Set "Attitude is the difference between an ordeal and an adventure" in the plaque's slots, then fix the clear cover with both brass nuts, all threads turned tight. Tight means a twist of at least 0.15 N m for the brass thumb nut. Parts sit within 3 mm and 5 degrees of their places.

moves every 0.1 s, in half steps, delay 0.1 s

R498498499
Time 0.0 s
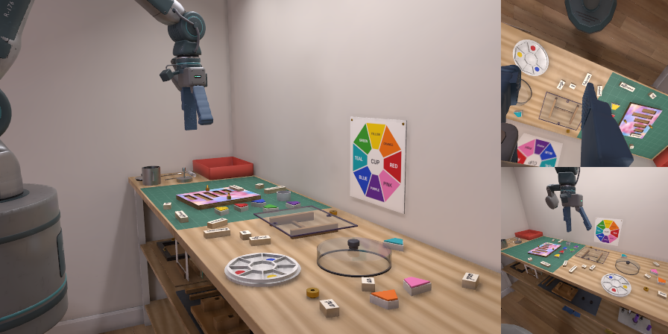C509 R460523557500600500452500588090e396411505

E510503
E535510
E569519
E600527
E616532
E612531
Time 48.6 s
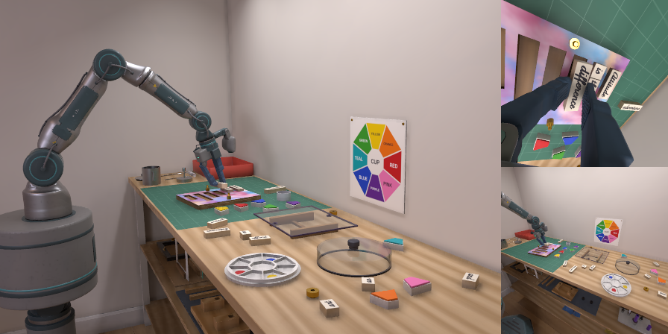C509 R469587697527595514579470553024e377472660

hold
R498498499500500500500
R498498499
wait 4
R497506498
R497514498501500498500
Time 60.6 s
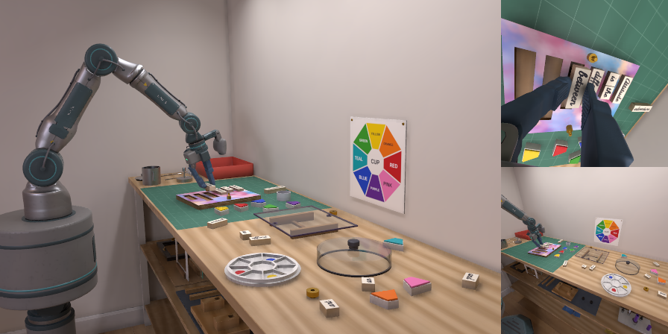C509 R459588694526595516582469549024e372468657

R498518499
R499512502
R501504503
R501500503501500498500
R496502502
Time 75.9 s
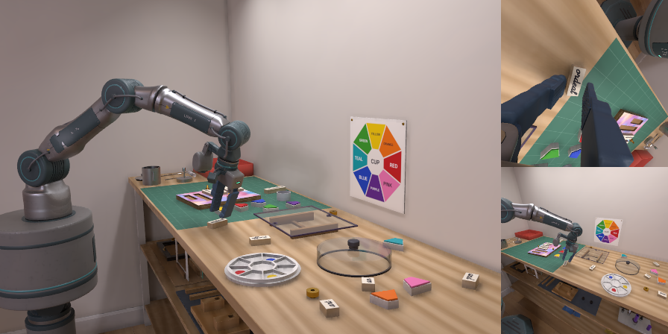C509 R470589600473593527434462565032e402498611

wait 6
R494504505
R490512509
R490524509
R491532505
R496530501
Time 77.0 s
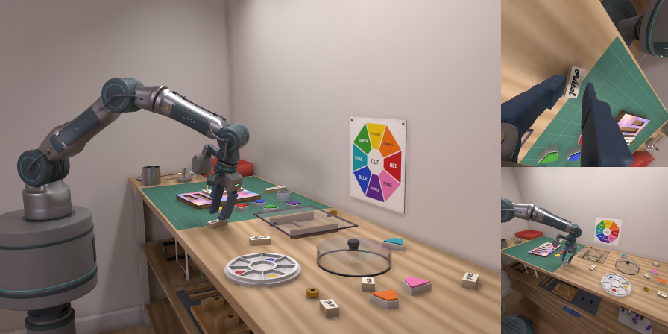C509 R469591601473593527434462565032e402498611

R499520501
R499508501
hold
hold
R497498500500500500484
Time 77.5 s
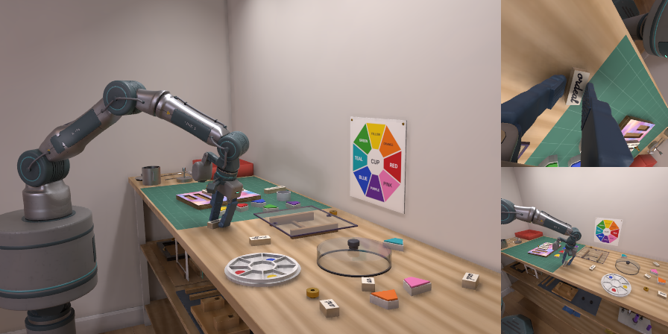C509 R469597601473593527434462565032e403500611

hold
hold
hold
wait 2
R497482500500500500490
R497468503499504499500
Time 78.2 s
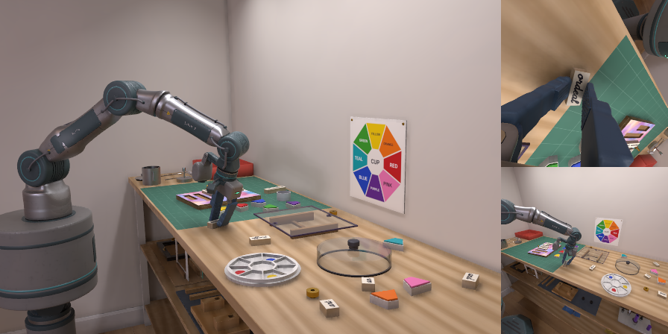C509 R469597601473592527434462565024e403500611

R497456511492516494500
R493452525485530490500
R489452548480544486500
R484460571482552484500
R481470595485558484500
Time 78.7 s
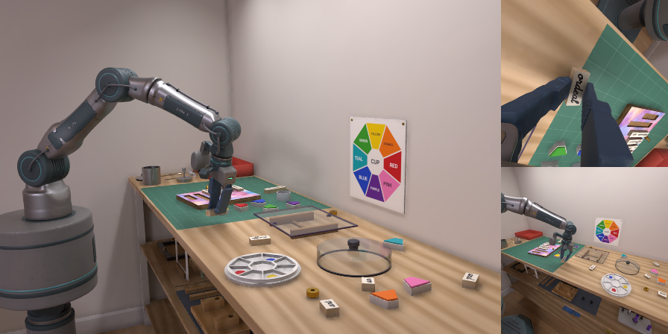C509 R468588606483596522446472580023e395488616

R477476609490562485500
R474480620495562487500
R471484623498562487500
R470488627502560488500
R470490626505558488500
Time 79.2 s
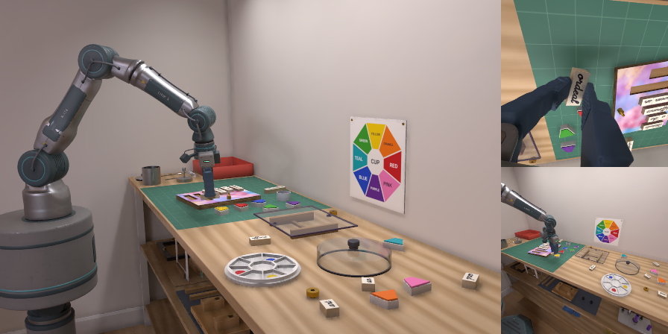C509 R463583633506599515493485599023e378470632

R470494627508558492500
R469498627511558492500
R469502625513560495500
R469504621516560497500
R472510611518558500500
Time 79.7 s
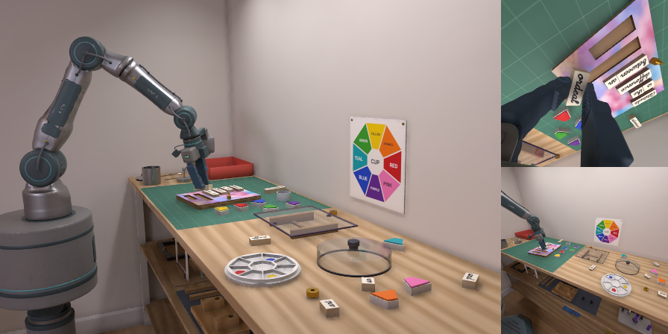C509 R455583666521597514542478588023e366463645

R476514598517554501500
R481516573515548503500
R486516552514540506500
R492514527512530505500
R496512512508520503500
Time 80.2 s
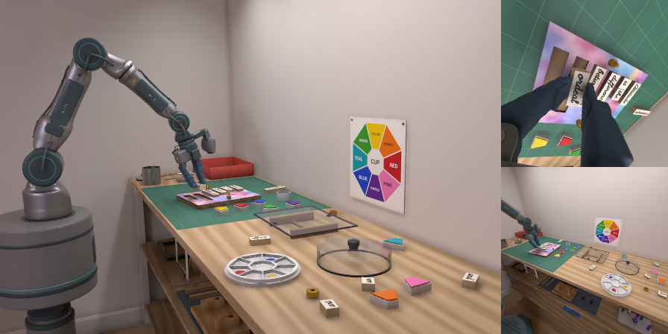C509 R450586688526595515576470557023e364464653

hold
hold
R498498499
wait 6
R498506499
R498514499501502498500
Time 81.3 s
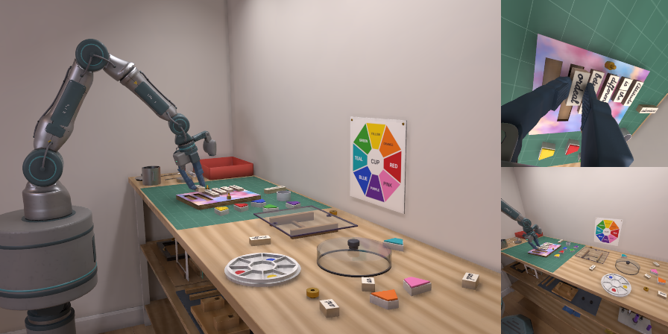C509 R449588689526595516581469549023e365464654

R498520499
R498516499
R500510500
R501506503
hold
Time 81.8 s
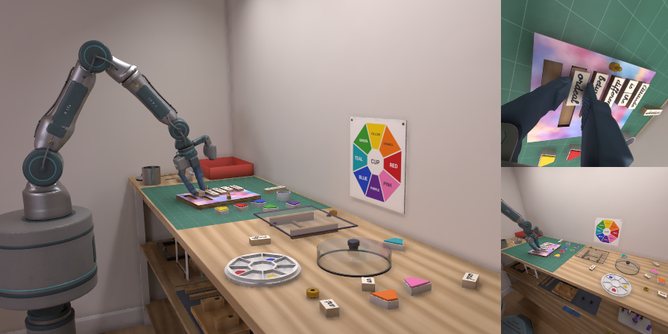C509 R449593689527595516582469548023e367466655

R498502503501500498500
R497502501503500495500
R497502501504500493500
R498500499
hold
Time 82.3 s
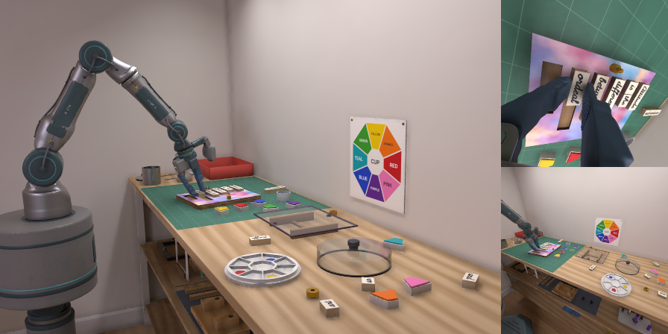C509 R449594690529594517581467548023e368466655

R498498499
hold
hold
R498498499500500500510
R498498499500500500504
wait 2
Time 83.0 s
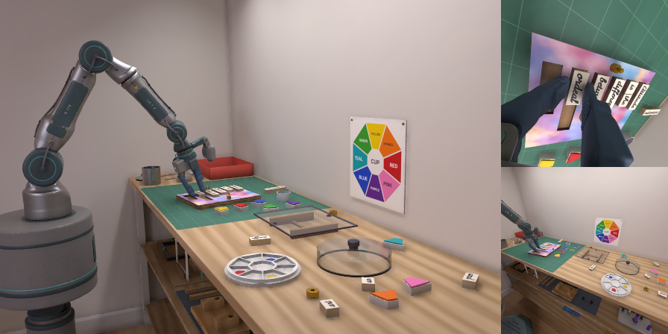C509 R449594690530594518581465548030e368466655

hold
hold
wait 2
R497486501
R501474498500502500500
R512460489502512501500
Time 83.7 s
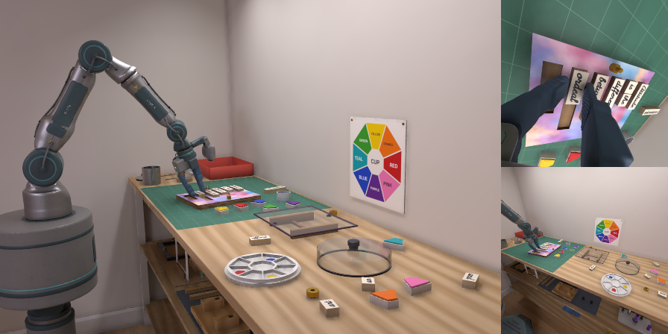C509 R449593690529594518581466548028e367465655

R530456476503524502505
R548462459503532502500
R561474449502532501500
R560484451500526500500
R550488461499520497500
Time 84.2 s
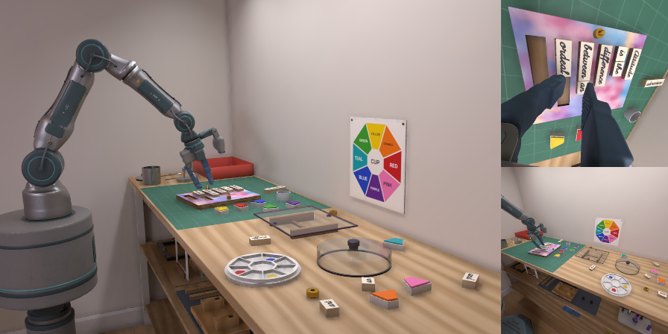C509 R460585681531594513590466528033e367465652

R531492472499514497500
R518494483
R507496491500504500500
R501498498
hold
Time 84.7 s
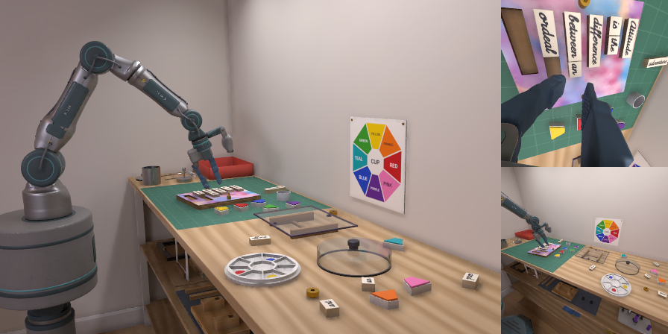C509 R467584676532594510592466520033e371467650

hold
B500499500
B500494500
B500487500
B501480500
B501473500
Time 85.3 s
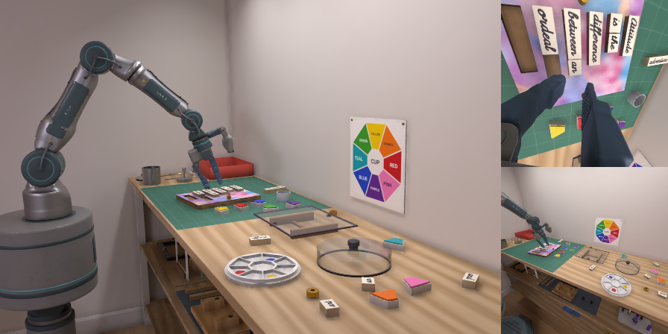C509 R468584674533594510592466520033e372467648

B501467500
B501460500
B501454499
B501449499
B501444499
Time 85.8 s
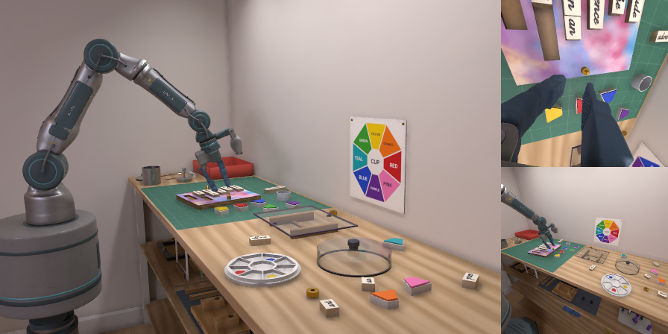C509 R477584659533594510592466520033e381467633

B502439500
B502434500
B502431500
B502428499
B502426499
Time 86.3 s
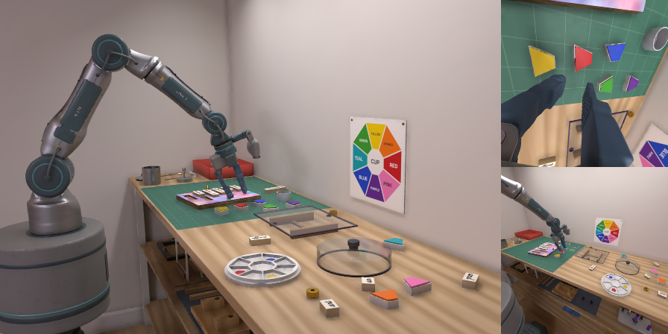C509 R493584631533594510592466520033e397467605

B502424499
B502423499
B502423499
B502423500
B502423500
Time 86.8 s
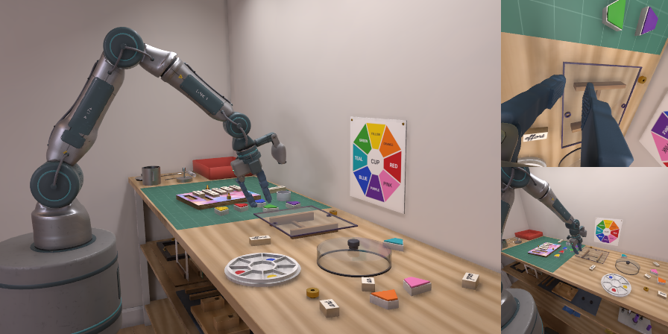C509 R512584596533594510592466520033e416467571

B502425499
B501427499
B501430499
B502433500
B502437500
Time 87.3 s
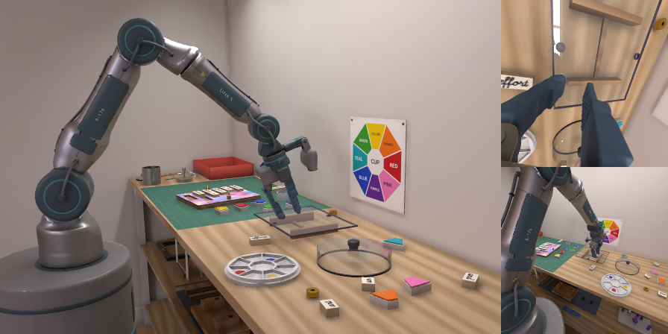C509 R531584563533594510592466519033e435467538

B502441500
B501446499
B501452499
B501458500
B501464500
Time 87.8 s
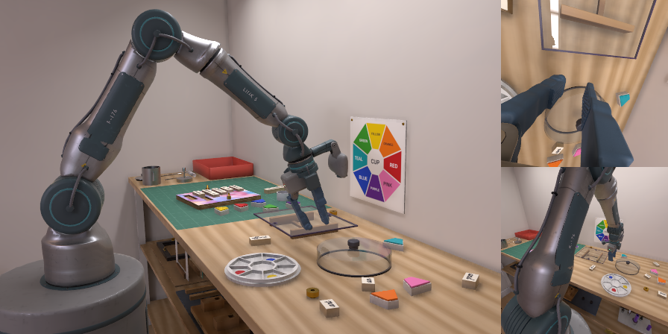C509 R546584537533594510592466519033e450467513

B501470500
B501477500
B500484500
B500491500
hold
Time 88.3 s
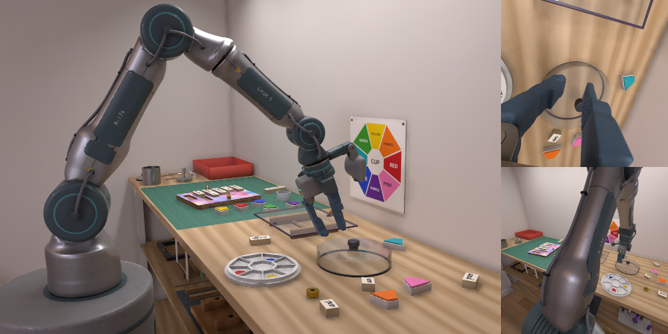C509 R553584525533594510592466519033e457467500

hold
hold
hold
R508496492500502500500
R521494483500506498500
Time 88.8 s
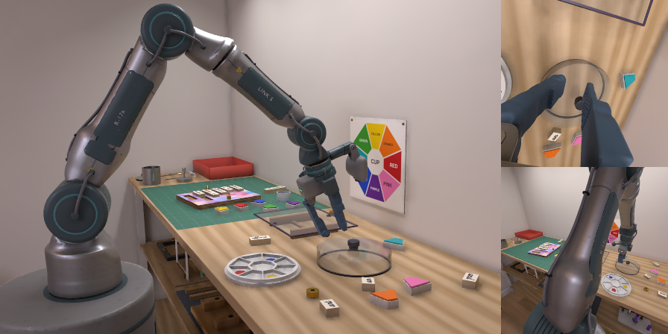C509 R553584524533594510592466519033e457467499

R546494464499514498500
R566494448499522498500
R586494432498530500500
R595494424498534498500
R601496420498536498500
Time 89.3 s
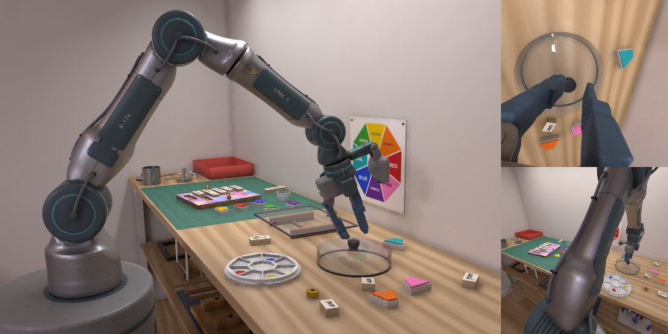C509 R566583514534594505594466506033e465471497

R601498420498536498500
R598500424498534498500
R596502426498534496500
R589504430497534496500
R581506436497532496500
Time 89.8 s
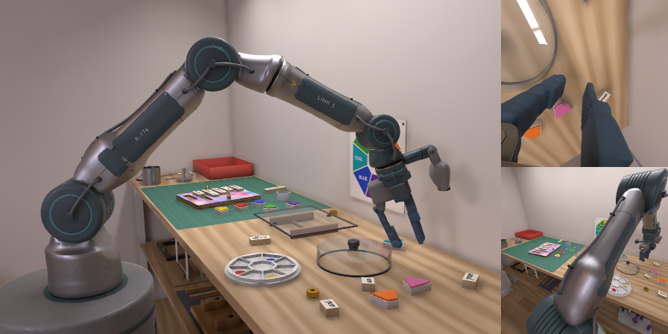C509 R590583496534594494592466480033e483486493

R568510446497530497500
R557512456497528497500
R543512468497526497500
R531512477498522496500
R518512487498516496500
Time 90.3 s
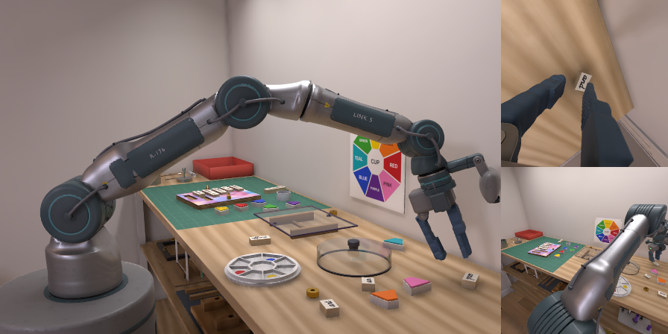C509 R610587481531593483582464455033e496504490

R508510493499512498500
R500504500
R498498501499502498500
R496496500
hold
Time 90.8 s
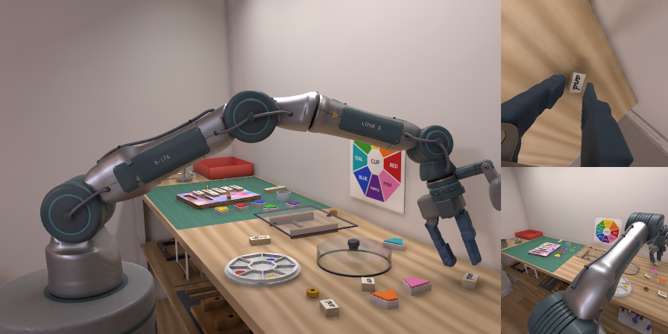C509 R613589479531593480577463448033e499510490

hold
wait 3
R502502496500502500500
R508510490
R510526489
R506536494
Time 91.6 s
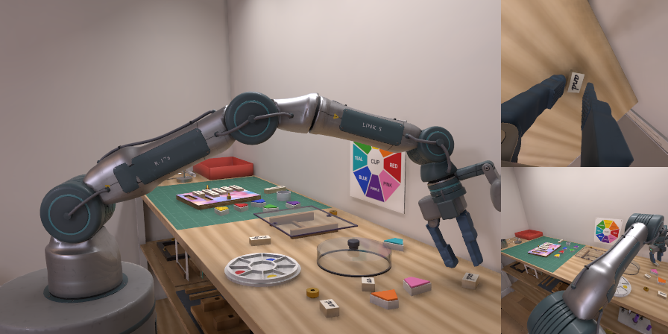C509 R613590479531593479576463447033e500512490

R502532499
R496520500
R496506500
hold
hold
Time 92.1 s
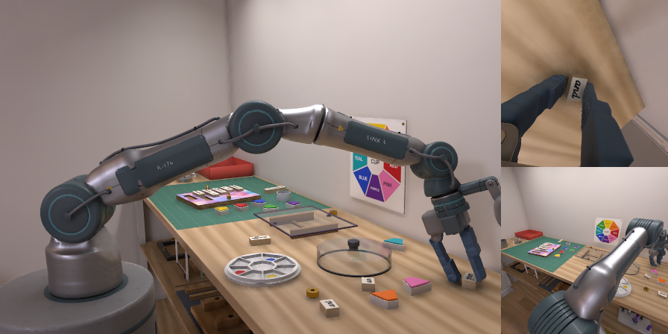C509 R615598477531593479576463447033e502515489

R497496502500500500483
hold
hold
hold
hold
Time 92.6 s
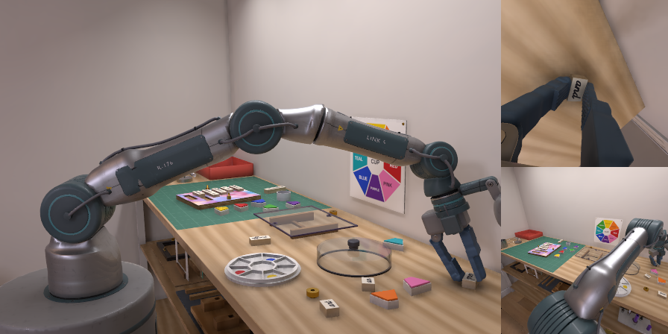C509 R615598477531593479576463447024e502515489

hold
R497484499
R495470503
R485456517500492500500
R470454535500484500500
R453460557502482499500
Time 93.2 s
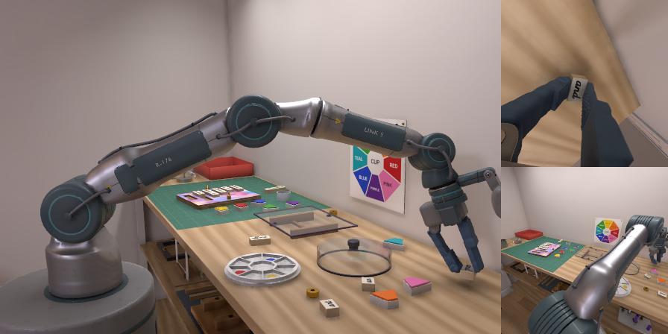C509 R614593478531593480577463449024e501512490

R438470577503482501500
R427478593503480501500
R422480600504480503500
R420484603503482503500
R420486603505484502500
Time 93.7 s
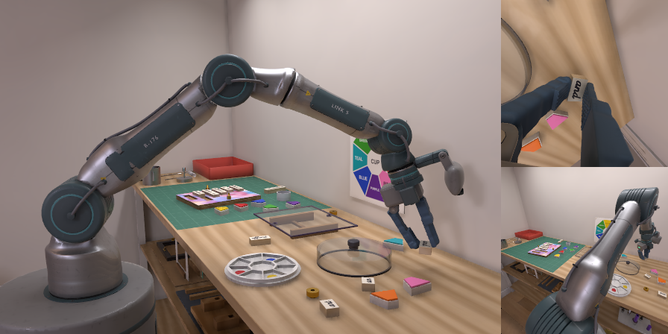C509 R597586501534593487586463463024e488492497

R418488602504486501500
R418488601504486501500
R418490602503484503500
R419492603503484503500
R418492603505486503500
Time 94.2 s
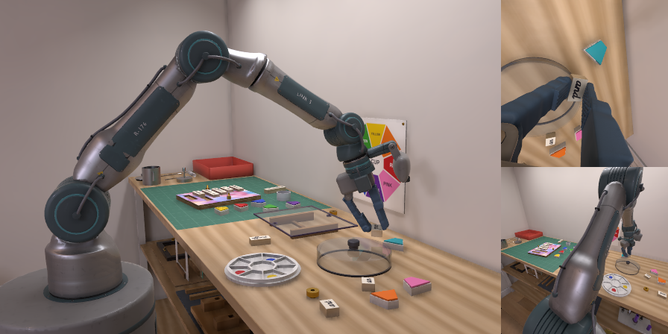C509 R576584527535594494590465474024e474479506

R418492602504486501500
R418492601505486503500
R418494603503486504500
R420496602503486504500
R420496602504486502500
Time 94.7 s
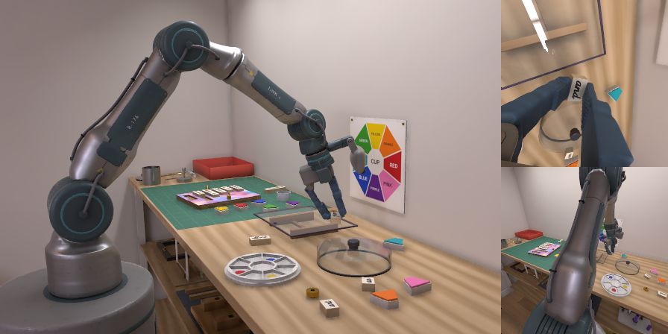C509 R556582553534594501593467485024e462473514

R419494602504486502500
R417496600504486502500
R419496602504486502500
R418498600504486502500
R420496600502486502500
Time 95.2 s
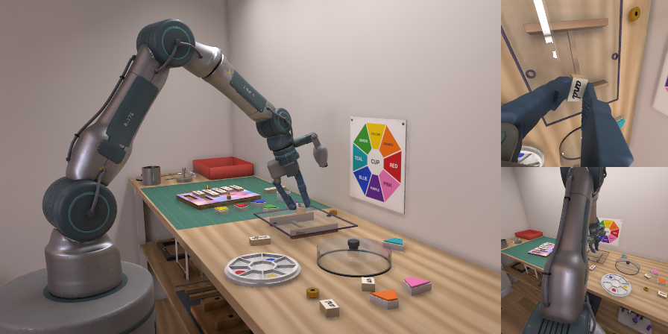C509 R535582579533594507594467495024e452470522

R419496600502486502500
R419498602502486502500
R418500600504486502500
R420498601504486502500
R419496599504486502500
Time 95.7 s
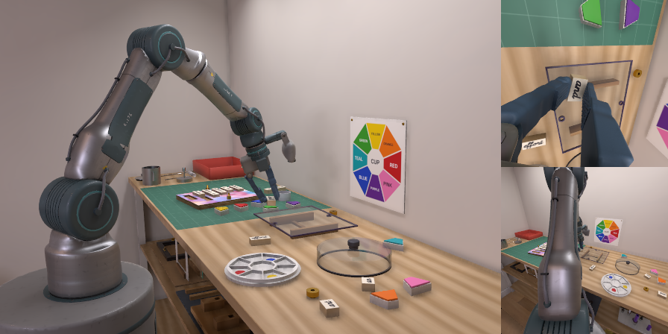C509 R514582605531594512595468507024e445471532

R419500599502488502500
R419500598502486502500
R420500599502486500500
R420500597502486500500
R421502598500486500500
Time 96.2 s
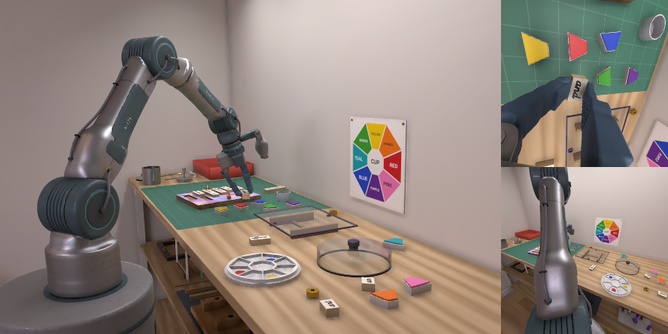C509 R496582629528595516594469516024e438476544

R420500599500484500500
R419502599499484502500
R418502597499484502500
R421506597498484499500
R423506595496484499500
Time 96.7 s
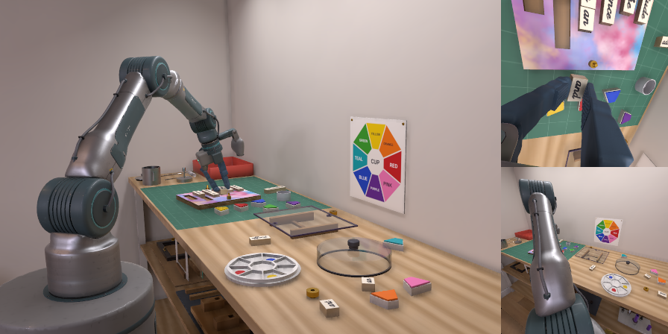C509 R473584657525595518590470531024e431487559

R430508585496484498500
R438510573496484498500
R452510552496486498500
R467508537495488497500
R482506520495490497500
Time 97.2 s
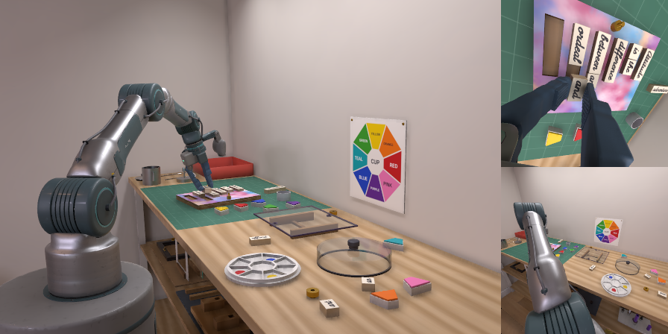C509 R457587677525596516585471544024e425503574

R491506508497492498500
hold
R497498498500498500500
R499498497
R499498497
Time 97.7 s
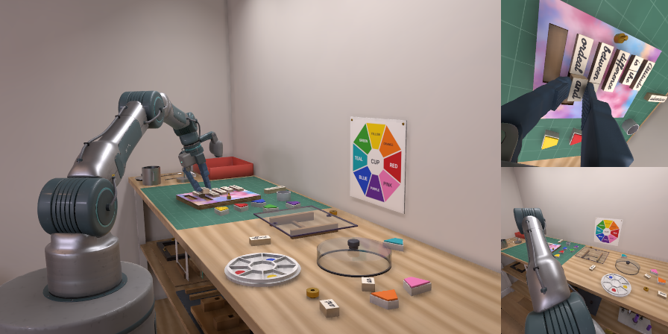C509 R456588679525596515582471549024e424508577

hold
hold
R499496494
R500494493
R502494494
hold
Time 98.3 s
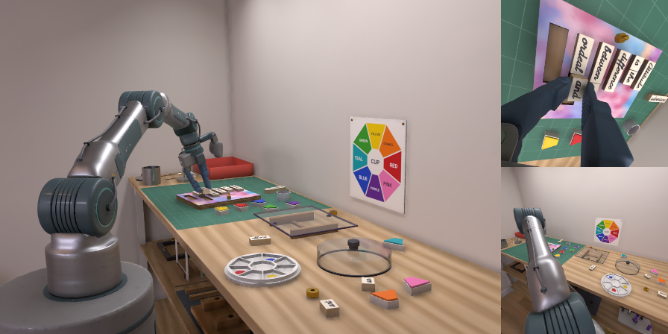C509 R456588679525596515582471549024e424508576

hold
hold
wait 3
R499500494501500498500
R500502493502498497500
R500506493502498497500
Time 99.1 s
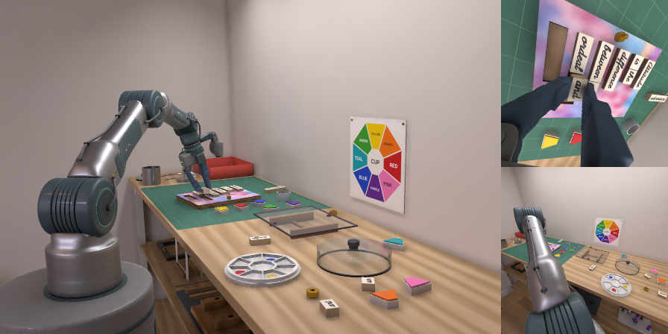C509 R456589678525596515582470549024e424508576

R500510496
R498514499
R497516501
R499510502
R502504501
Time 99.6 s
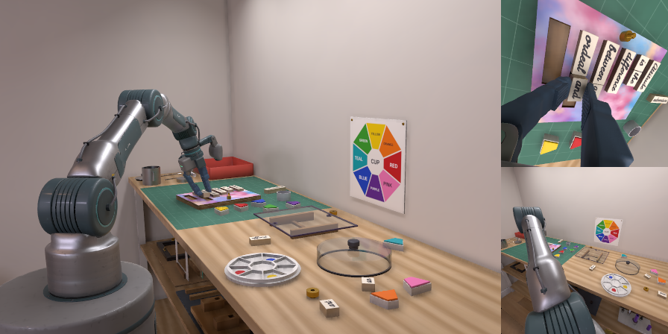C509 R456592678526595516581469549024e423508576

R501500498
R499502497501500498500
R498504496503500495500
R498504496503500495500
hold
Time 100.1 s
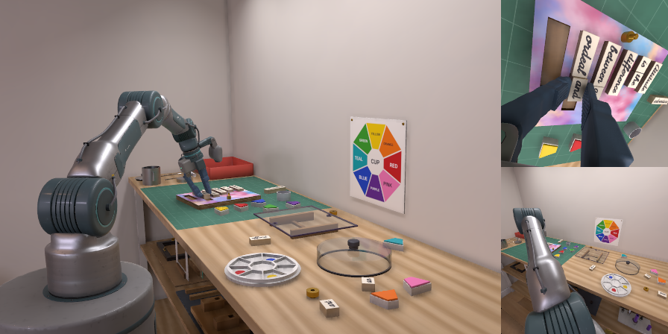C509 R456594678528595517581468549024e423508577

R499496497501500498500
hold
hold
hold
R499496497500500500510
R499496497500500500504
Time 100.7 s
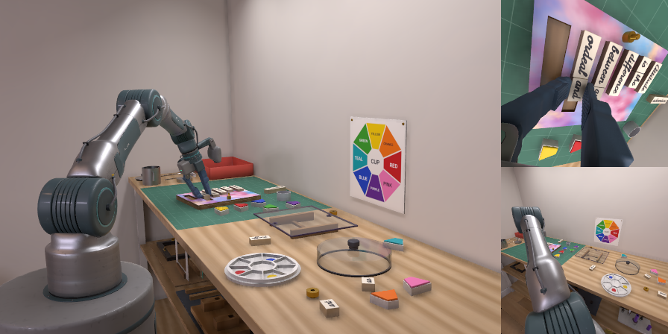C509 R456594678529594518580466548024e422507576

hold
hold
hold
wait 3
R501484496
R502472494500498500500
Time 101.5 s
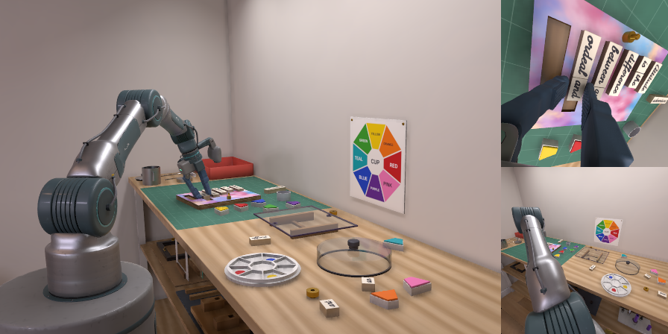C509 R456594679529594518580466549028e422507576

R508462481498484499500
R516464465497470498504
R527470441494462498500
R536478424494460498500
R546482406493460496500
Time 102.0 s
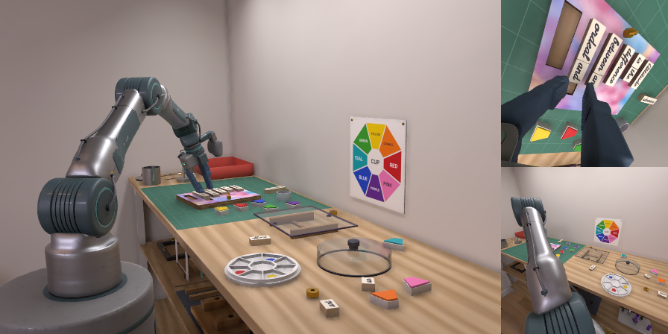C509 R459587672527594520570466563028e424497570

R552484397492460497500
R555488389492462499500
R557490385492464498500
R557490385492466498500
R556490386490466498500
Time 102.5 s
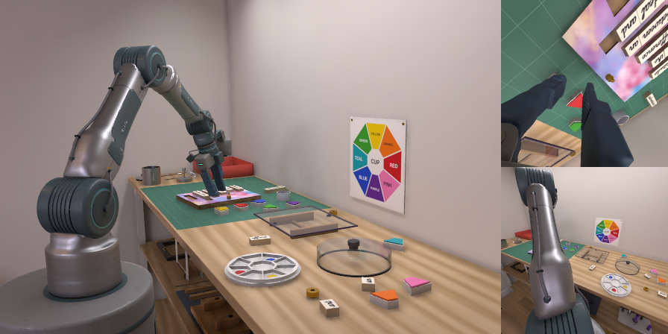C509 R473584646522595524544469585032e431479551

R557492386490468498500
R558494385491468499500
R559494384492468500500
R558494383490468500500
R557496384492468499500
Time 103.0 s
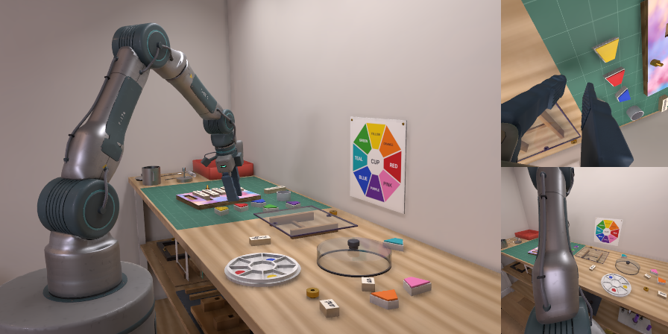C509 R488583617516596523517475595032e436469534

R557496384492470499500
R557496384492470500500
R559496385492470500500
R557498384492468502500
R558498385492468501500
